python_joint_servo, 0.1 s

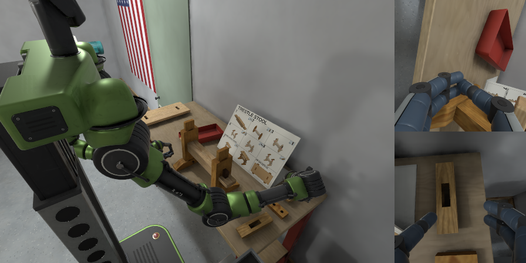R joints 23 32 73 48 -96 62, 718 -380 89, 51 1 -86, 3 -100 1, 68, tips 0 -43 146, 12 42 146, -12 42 147. L joints -35 -46 128 -95 -47 -79, 366 207 65, 74 14 -66, 64 16 75, 0, tips 0 4 144, 12 -4 146, -12 -4 146. Torso joints 587. Base. Camera 38 -643 833, 42 70 -57, 85 -53 -2
right.servo_j([0.410, 0.560, 1.277, 0.841, -1.667, 1.088])
right.gripper.move(0.068)
right.move_thumb(0.000, -0.043, 0.146)
right.move_index(0.012, 0.042, 0.146)
right.move_middle(-0.012, 0.042, 0.147)
left.servo_j([-0.611, -0.804, 2.243, -1.661, -0.825, -1.376])
left.gripper.move(0.000)
left.move_thumb(0.000, 0.004, 0.144)
left.move_index(0.012, -0.004, 0.146)
left.move_middle(-0.012, -0.004, 0.146)
torso.move(0.587)
base.move(0.000, 0.000, 0.000)

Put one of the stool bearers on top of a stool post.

right.servo_j([0.406, 0.554, 1.292, 0.839, -1.669, 1.095])
right.move_thumb(0.000, -0.042, 0.145)
left.servo_j([-0.597, -0.810, 2.244, -1.669, -0.811, -1.365])
left.move_index(0.012, -0.003, 0.146)
left.move_middle(-0.012, -0.002, 0.145)
base.move(0.001, -0.008, 0.014)
